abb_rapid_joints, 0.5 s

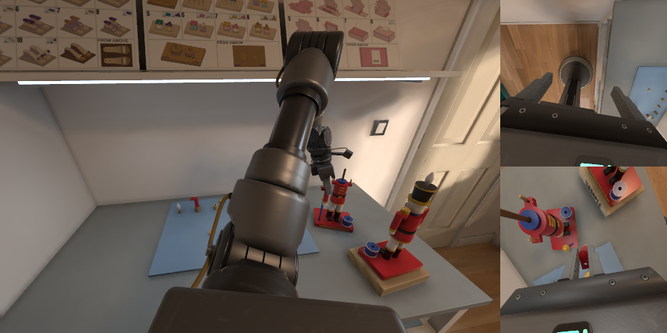R joints 19 139 -114 98 -26 32 59, -182 -709 225, -32 6 -95, 4 100 5, 16. L joints 160 -12 -138 77 -27 80 -163, 456 -24 504, 0 0 -100, 0 -100 0, 110. Torso joints 711. Base. Head -85 28. Camera 58 -91 636, 8 -88 -47, -100 -9 0
T_ROB_R: MoveAbsJ [19.0,138.9,-114.1,98.0,-25.5,32.2,58.9], vmax, fine, tool0;
T_ROB_R: g_MoveTo 16.4;
T_ROB_L: MoveAbsJ [160.4,-12.0,-137.6,76.9,-26.7,79.6,-162.6], vmax, fine, tool0;
T_ROB_L: g_MoveTo 110.0;
Set_torso [711.3];
Set_base [0.0,0.0,0.0];
Set_head [-85.0,27.8];

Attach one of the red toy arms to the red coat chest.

T_ROB_R: MoveAbsJ [31.1,138.3,-132.6,74.4,-23.8,45.9,48.8], vmax, fine, tool0;
T_ROB_R: g_MoveTo 0.0;
T_ROB_L: MoveAbsJ [160.3,-12.1,-137.6,76.8,-26.7,79.7,-162.7], vmax, fine, tool0;
